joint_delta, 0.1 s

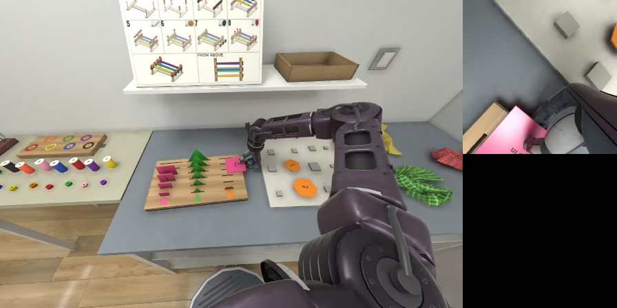R joints 95 61 -123 93 -85 58 -40, 483 -292 24, 24 62 -75, -27 -69 -67, 9, tips 12 22 105, 20 44 106, 5 43 105, -8 34 56, -18 33 50. Torso joints 635. Base. Head -28 47. Camera 121 -40 556, 60 -32 -73, -47 -88 0

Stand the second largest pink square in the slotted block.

R500500500500500500500491t502516496i498496497m500497497r500500498l500500498 E500500
